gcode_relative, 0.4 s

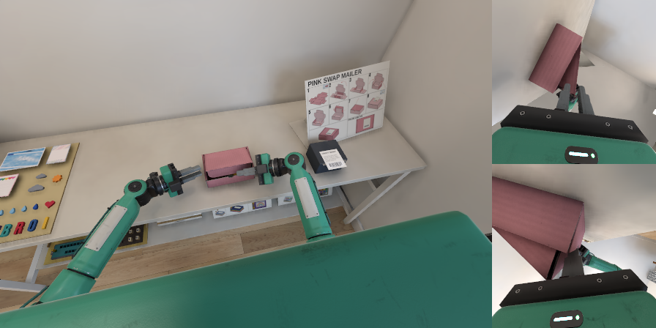R 548 -82 871, 23 91 -33, -87 5 -48, 0. L 575 74 895, 33 -93 -15, 32 -4 95, 16. Base. Head -12 55. Camera 123 -14 1547, 56 -12 -82, -21 -98 0

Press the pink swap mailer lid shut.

T1 G91 G1 X-0.1 Y0.4 Z-0.2
T2 G91 G1 X6.7 Y6.2 Z24.4 A7.4 B22.0 C8.1 S16.3
